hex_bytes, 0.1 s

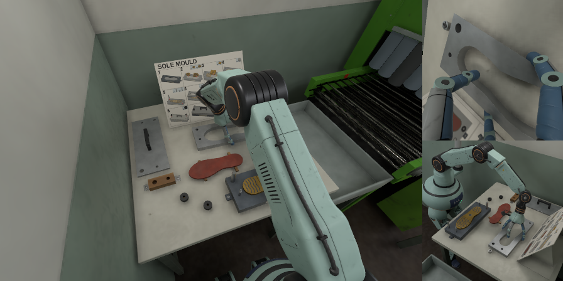R 101 648 623, 44 89 13, -86 46 -24, 109, tips 0 -35 147, 73 28 146, -70 28 148. Base. Head -19 50. Camera 1526, 0 76 65, 100 0 0

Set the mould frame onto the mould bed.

80080080080080080055E800800800800800800800800800800800800800800
